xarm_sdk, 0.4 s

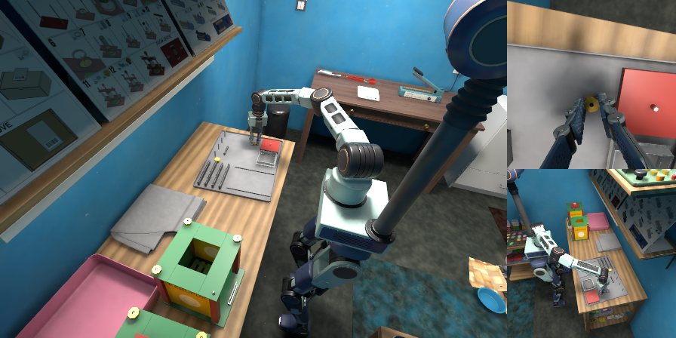R 479 -475 30, 2 1 -100, -90 -44 -2, 22. Base. Camera 210 686 928, 16 -71 -68, -96 -28 7
arm.set_servo_cartesian([478.9, -475.1, 30.3, -178.8, 0.1, -64.2])
arm.set_gripper_position(138)
base.move(0.0, 0.0, 0.0)

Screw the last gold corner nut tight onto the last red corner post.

arm.set_servo_cartesian([479.1, -474.1, 40.3, -178.7, 0.1, -64.2])
arm.set_gripper_position(62)
base.move(0.0, -0.1, 0.0)
